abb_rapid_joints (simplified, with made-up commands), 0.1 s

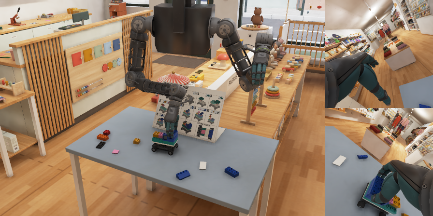R joints 12 10 -63 100 -20 -83 70, 390 43 121, 1 1 -100, 99 -10 1, 57, tips 14 11 124, 24 83 125, 7 83 125, -10 43 55. L joints 2 26 36 134 44 -90 -4, 449 437 466, 34 -1 -94, -94 0 -34, 96, tips 15 12 123, 21 -106 124, 4 -106 125, -13 -107 122. Torso joints 523. Base. Camera 1817 449 959, -86 -28 -42, -30 95 -2
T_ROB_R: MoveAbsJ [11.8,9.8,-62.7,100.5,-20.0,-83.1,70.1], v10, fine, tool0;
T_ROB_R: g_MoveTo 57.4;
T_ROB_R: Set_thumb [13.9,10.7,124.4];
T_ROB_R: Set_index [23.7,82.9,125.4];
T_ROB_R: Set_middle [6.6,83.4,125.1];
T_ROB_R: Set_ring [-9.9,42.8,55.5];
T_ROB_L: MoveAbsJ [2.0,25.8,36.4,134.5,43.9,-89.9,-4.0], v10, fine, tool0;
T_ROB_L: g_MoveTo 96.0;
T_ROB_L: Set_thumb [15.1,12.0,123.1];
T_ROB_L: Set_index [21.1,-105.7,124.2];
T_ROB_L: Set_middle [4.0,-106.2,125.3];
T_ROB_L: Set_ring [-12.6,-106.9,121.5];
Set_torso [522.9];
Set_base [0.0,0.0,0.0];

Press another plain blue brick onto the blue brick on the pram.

T_ROB_R: MoveAbsJ [11.9,11.0,-62.4,100.6,-17.5,-81.6,70.8], v50, fine, tool0;
T_ROB_R: g_MoveTo 42.5;
T_ROB_R: Set_thumb [16.9,46.3,116.3];
T_ROB_R: Set_index [22.4,64.3,123.1];
T_ROB_R: Set_middle [6.1,66.3,121.9];
T_ROB_R: Set_ring [-9.9,42.8,55.4];
T_ROB_L: MoveAbsJ [2.0,25.9,36.5,134.5,43.9,-90.0,-4.0], v10, fine, tool0;
